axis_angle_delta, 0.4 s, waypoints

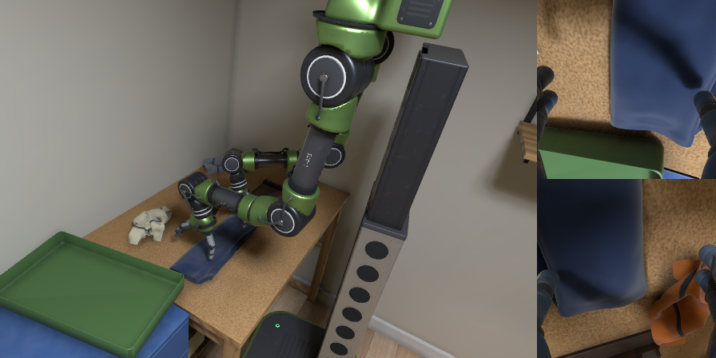R 413 -51 76, 26 -4 -96, 96 -13 27, 124, tips 0 -71 145, 12 70 147, -12 70 147. L 441 152 77, 26 -4 -96, -96 13 -26, 124, tips 0 71 146, 12 -70 147, -12 -70 146. Base. Camera -36 956 939, 25 -81 -52, -92 -37 13

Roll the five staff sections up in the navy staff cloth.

right position: -2.5 0.3 -0.8; rotation: 0.69 0.69 -0.21 0.1; gripper: 12.4; thumb: 0.0 0.0 0.0; index: 0.0 0.0 0.0; middle: 0.0 0.0 0.0
left position: -2.4 0.3 -0.9; gripper: 12.4; thumb: 0.0 0.0 0.0; index: 0.0 0.0 0.0; middle: 0.0 0.0 0.0
base: 0.0 0.0 0.0
